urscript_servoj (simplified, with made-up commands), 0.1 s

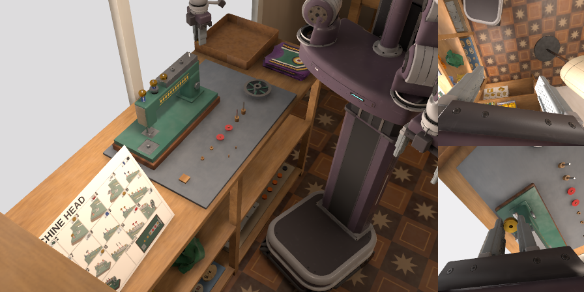R joints 61 34 23 87 -1 35 -56, 267 -568 275, 0 -2 -100, 7 100 -2, 25. L joints 36 -19 45 100 0 54 -36, 293 358 432, 0 0 -100, 0 100 0, 94. Torso joints 935. Base. Camera 1072 623 1230, -41 -55 -73, -80 60 -1
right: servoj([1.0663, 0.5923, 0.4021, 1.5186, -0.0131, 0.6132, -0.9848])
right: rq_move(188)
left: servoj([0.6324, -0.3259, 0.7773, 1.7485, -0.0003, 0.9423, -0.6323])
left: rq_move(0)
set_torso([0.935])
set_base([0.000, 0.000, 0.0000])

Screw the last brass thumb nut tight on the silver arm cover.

right: servoj([1.0066, 0.5818, 0.3790, 1.5044, -0.0147, 0.6644, -1.0773])
right: rq_move(255)
set_base([0.000, 0.000, -0.0001])
